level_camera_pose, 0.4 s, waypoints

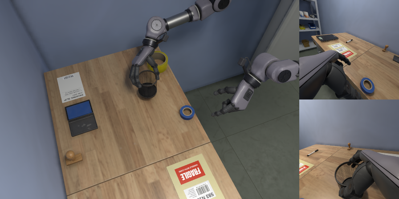R -12 816 607, 28 74 -61, -87 -7 -48, 72, tips 15 5 124, 24 91 125, 5 93 125, -14 88 122, -36 86 109. L 251 809 489, -66 74 15, 14 -7 99, 56, tips 15 2 125, 25 -94 126, 5 -44 74, -11 -40 66, -27 -37 59. Camera 925, -1 85 53, 100 1 0
R497704402528574439413493452072t500500500i500500500m500500500r500500500l500500500 L563702372434574515514493599056t500500500i500500500m500500500r500500500l500500500

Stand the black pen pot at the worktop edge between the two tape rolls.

R518706409534574441417493444057t503528498i499487500m500491500r500497500 Li500501500
